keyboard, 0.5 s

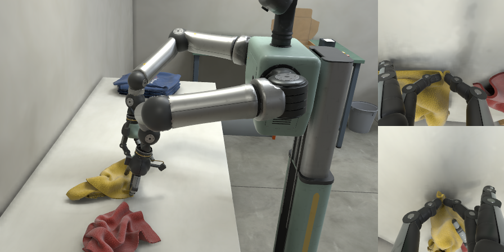R -201 773 1396, -7 99 -12, 93 2 -38, 2, tips 0 -8 145, 23 88 141, 0 12 146, -23 78 145. L -172 808 1202, -26 96 -4, 14 0 -99, 3, tips 0 14 141, 23 -96 135, 0 -6 141, -23 -98 133. Base. Camera 1625, 2 41 91, 100 -5 0

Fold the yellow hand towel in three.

R> x2 L> a1 w3 x3 thumb 0 -8 -3 index 0 11 7 middle 0 7 -4 ring 0 7 5
